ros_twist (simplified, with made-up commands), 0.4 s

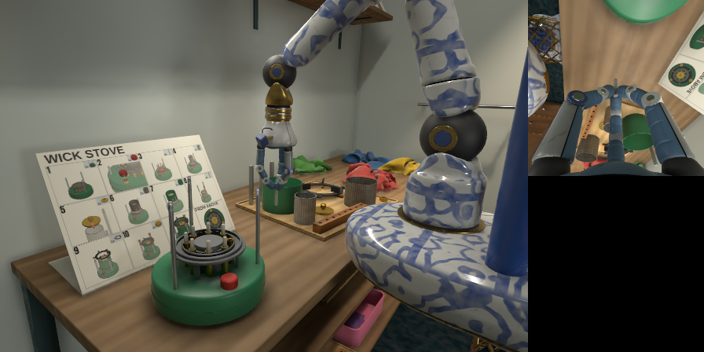R 392 116 181, 1 0 -100, 97 -25 1, 3, tips 0 -11 147, 8 5 147, -7 4 146. Base. Camera -51 717 394, 60 -76 -25, -78 -63 1

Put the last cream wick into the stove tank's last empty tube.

twist: {linear: {x: -0.019, y: 0.225, z: 0.058}, angular: {x: 0.00, y: 0.00, z: 0.00}}
gripper: {position: 0.000}
thumb: {thumb_x: 0.000, thumb_y: 0.002, thumb_z: 0.000}
index: {index_x: 0.002, index_y: -0.003, index_z: 0.001}
middle: {middle_x: 0.000, middle_y: 0.000, middle_z: 0.000}
cmd_vel: {linear: {x: 0.000, y: 0.000}, angular: {z: 0.000}}
